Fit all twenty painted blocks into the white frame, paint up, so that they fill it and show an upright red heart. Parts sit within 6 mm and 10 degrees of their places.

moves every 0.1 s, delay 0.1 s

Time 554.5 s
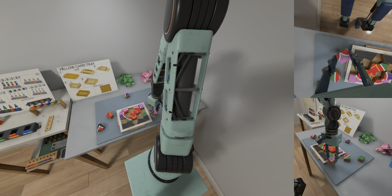C549 R513657352500600500428500431049e521512309

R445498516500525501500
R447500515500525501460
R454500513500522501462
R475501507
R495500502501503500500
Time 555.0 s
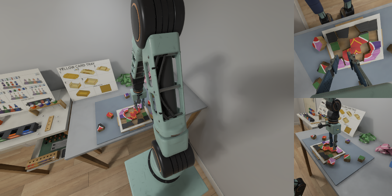C549 R485655360499600499405499469029e505515312

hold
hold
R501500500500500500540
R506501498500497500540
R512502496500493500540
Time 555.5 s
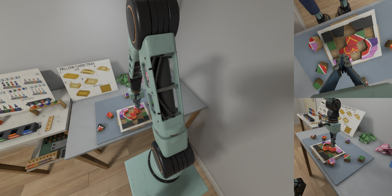C549 R484655361500600500404500472000e504516312

R526504491500487501540
R539506487500480501540
R547507485500477500535
R547508485500476500500
R543508486500478500500
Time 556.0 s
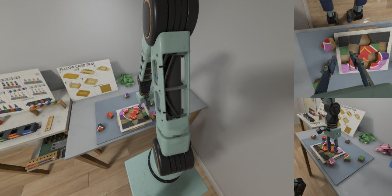C549 R500658356499600500416499446059e513514312

R535506488500482499500
R522504492500489499500
R510503497500495499500
R504502499500498499500
hold
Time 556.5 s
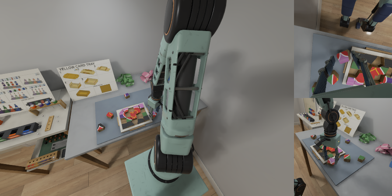C549 R516661350499600501434500425065e523513312

hold
hold
hold
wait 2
R502500501497501507500
R503500501494503513500
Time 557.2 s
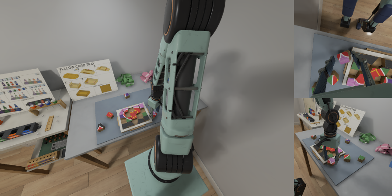C549 R516661350499600500435499424065e523513312

R505500502493504515500
R503499503493504516500
R503498503494504516500
R504499502495503515500
R502500501497502510500
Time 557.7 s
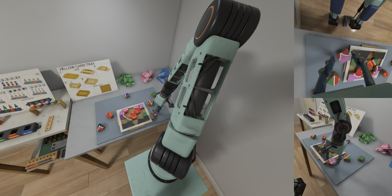C549 R518660352471595490434472431065e544519315

R499503500
R497507499
R497509498
R498507499
R499504499
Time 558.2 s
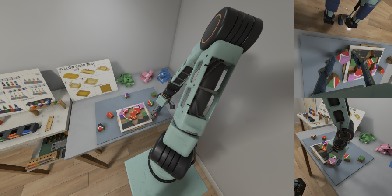C549 R517663351465593488435467432065e551523317

hold
hold
hold
R500500500500500500460
R500500500500500500460
R500500500500500500460
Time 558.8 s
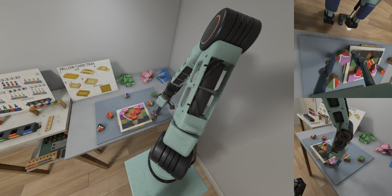C549 R517664351465593488435467432061e551523318

R499500500500500500460
R500500500500500500490
R500500500500500500490
R499497500500500499490
R497492500501500497500
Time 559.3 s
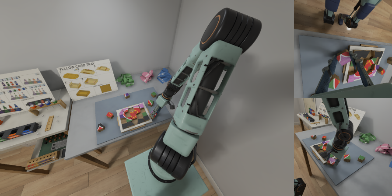C549 R517664351465593488435467432048e551523318

R496488499503500492500
R497488499505501485500
R497489499506502480500
R497491500507502478500
R495492501506502484500
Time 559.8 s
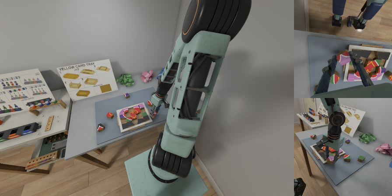C549 R516658351488599496428489432048e535514311

R491494503503504492500
R480496506500509498500
R465497511499515500500
R454498513500520500500
R449499514500522500500e475507509
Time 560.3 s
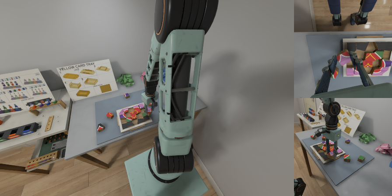C549 R504656354499600500416499445048e518512309

R447500515500523500500
R447500516500523501500
R450501514501521501500
R458502511501518500500
R469502508501514500500
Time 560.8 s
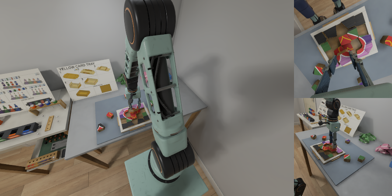C549 R476656362500600499401499484048e502517314

R482501505501508501500
R494501502
R499501501
hold
hold
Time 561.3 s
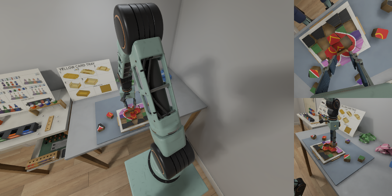C549 R469656364499600500400499494048e497519315

R500500500
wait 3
R501501498500500501500
R501502497501500502500
R501503498
R500504500
R499506500
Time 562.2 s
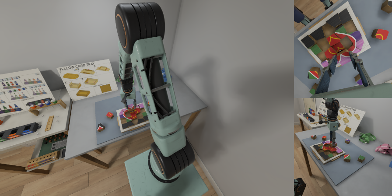C549 R469658363497600501400497494048e497519315

R499506499
R500506498
R501506498
R501506500
R500506501
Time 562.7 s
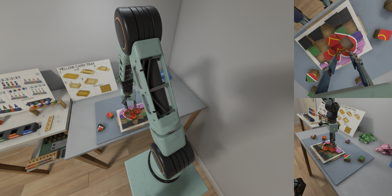C549 R469661362497600501400497494048e496520317

R500505501
R500503500
hold
hold
R500502500500500500510
R500502500500500500509
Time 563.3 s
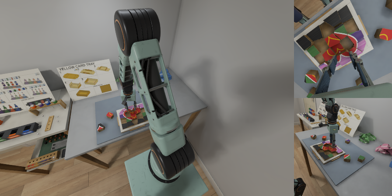C549 R469662363497600501400497494048e496522318

hold
R501501500
R500499500499499500500
R500495500499499499500
R499491503499499498500
